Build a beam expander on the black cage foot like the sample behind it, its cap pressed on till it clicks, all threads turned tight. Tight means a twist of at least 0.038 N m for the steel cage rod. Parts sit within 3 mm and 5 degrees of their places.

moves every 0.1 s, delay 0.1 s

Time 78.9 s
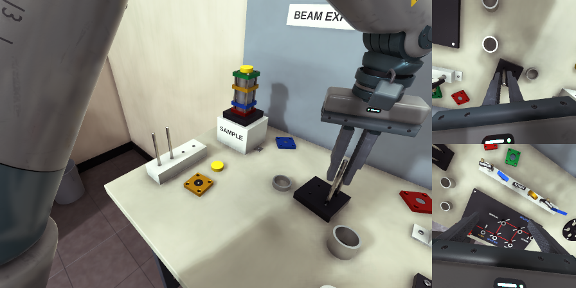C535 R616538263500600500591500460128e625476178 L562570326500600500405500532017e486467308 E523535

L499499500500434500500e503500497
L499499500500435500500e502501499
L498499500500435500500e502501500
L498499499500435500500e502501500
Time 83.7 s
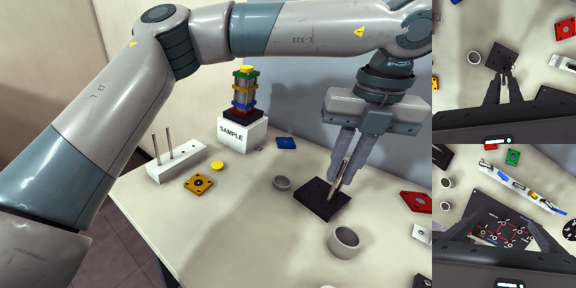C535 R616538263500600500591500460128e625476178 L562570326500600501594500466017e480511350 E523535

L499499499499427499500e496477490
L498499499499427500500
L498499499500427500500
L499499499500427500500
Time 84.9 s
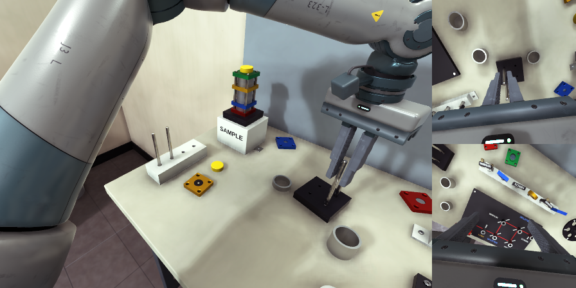C535 R616538263500600500591500460128e625476178 L562571326500600500437500578017e479486335 E523535

L499499499500427500500
L499499500500427500500
L499499500500427500500
L499499500500427500500e512476465
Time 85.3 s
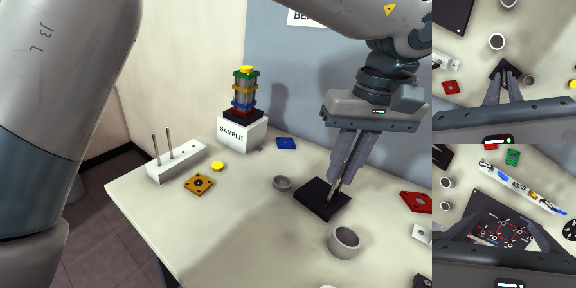C535 R616538263500600500591500460128e625476178 L562571326500600500401500517017e480478326 E523535

L498499500500427500500
L499498500500431500500
L499498500500450499500
L499499500500476499483e504497493
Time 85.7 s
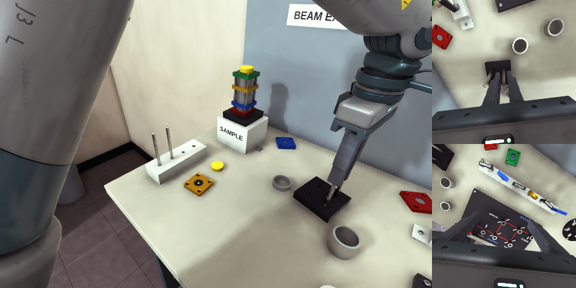C535 R616538263500600500591500460128e625476178 L562571326500600500426500432017e484470314 E523535

L498501499500513500500
L498501500500543500500
L498502500501562500500
L498502500501570500500
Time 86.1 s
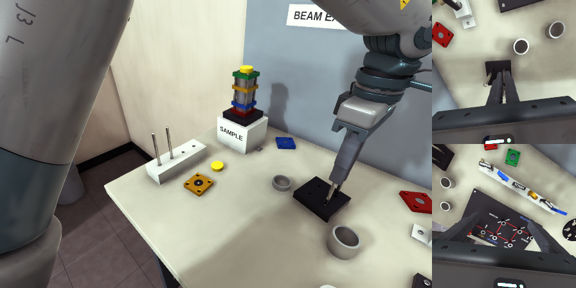C535 R616538263500600500591500460128e625476178 L562570326500600500418500443007e483470315 E523535

L499502500501573500500
L499502500500574500500
L499502500500574500500
L499502500500574500500
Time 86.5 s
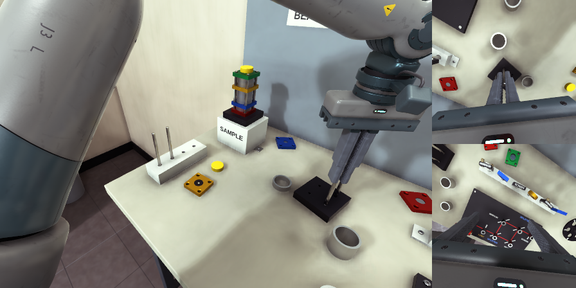C535 R616538263500600500591500460128e625476178 L562570327500600500402499520007e480478326 E523535

L499502499500574500500e496530528
L500502499500574500500
L500502499500575500500
L500502499499575500500e499531523
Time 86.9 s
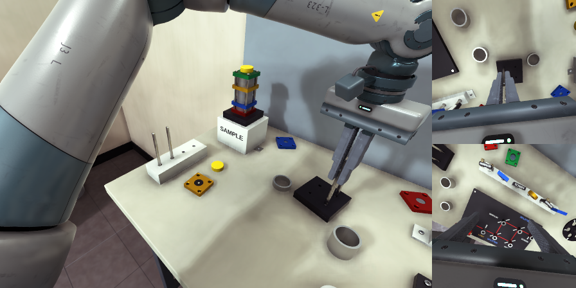C535 R616538263500600500591500460128e625476178 L562570326499600501449499586007e479487335 E523535

L499502500499574500500
L499502500499574500500
L499502500500574500500
L499502499500574500500e503528516
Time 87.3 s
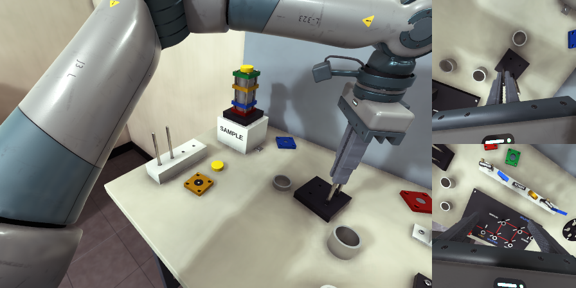C535 R616537263500600500591500460128e625476178 L562570326500600500529500596007e478496342 E523535

L499502499500574500500
L499502499500574500500
L499502499500574500500e504526512
L499502499500574500500
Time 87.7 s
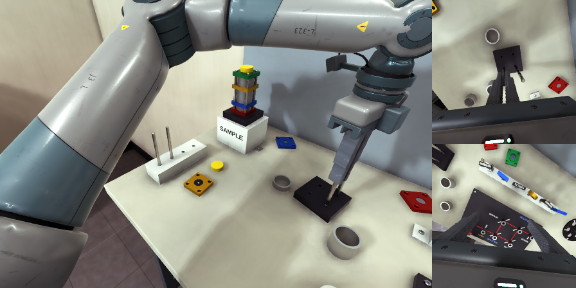C535 R616537263500600500591500460128e625476178 L562570326500600500590500543007e479504347 E523535

L499502499500575500500
L499502499500575500500e505523509
L499502499500574500500
L499502499501574500500
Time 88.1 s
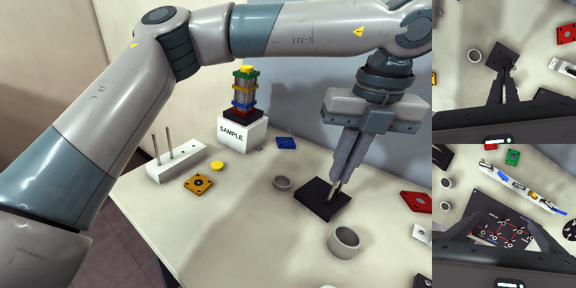C535 R616538263500600500591500460128e625476178 L562570326500600500593500462007e481512350 E523535

L498502499501574499500
L498502499500571500500
L498502499500551500500
L498502499500529500500
